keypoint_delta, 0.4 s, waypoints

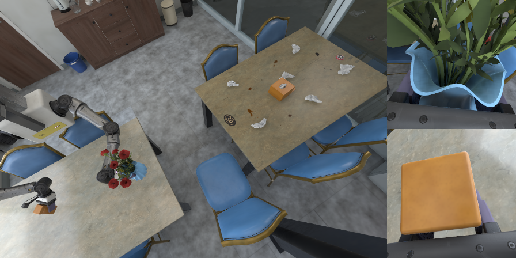R -1101 1054 -22, -14 64 -76, -98 0 18, 50. L -501 951 196, 96 3 26, 26 0 -97, 68. Base. Camera 1248, -11 90 42, 99 13 0

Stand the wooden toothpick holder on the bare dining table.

R501500500491499502510499498 L501499500497500509503500490 B498426501
